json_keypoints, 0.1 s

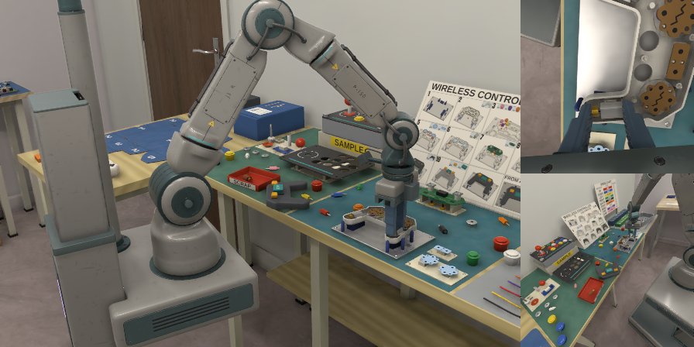R 501 -145 56, 0 0 -100, 91 41 -1, 33. Base. Camera -227 -1049 649, 38 85 -37, 90 -43 -5
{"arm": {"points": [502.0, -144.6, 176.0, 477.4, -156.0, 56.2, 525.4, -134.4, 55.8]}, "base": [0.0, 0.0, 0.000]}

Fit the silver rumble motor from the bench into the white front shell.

{"arm": {"points": [501.6, -145.0, 171.6, 483.4, -153.4, 51.6, 519.5, -137.1, 51.5]}}
